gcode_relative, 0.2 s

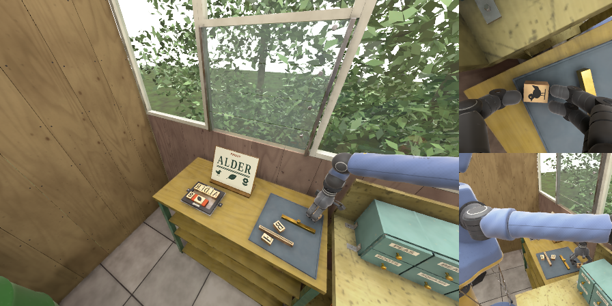R 686 -416 881, -1 -1 -100, -64 76 0, 46, tips 0 -35 159, 15 33 160, -15 34 160. Camera 144 2 1651, 81 10 -58, 12 -99 -1

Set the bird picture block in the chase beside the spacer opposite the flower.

G91 G1 X-0.3 Y0.1 Z-3.6
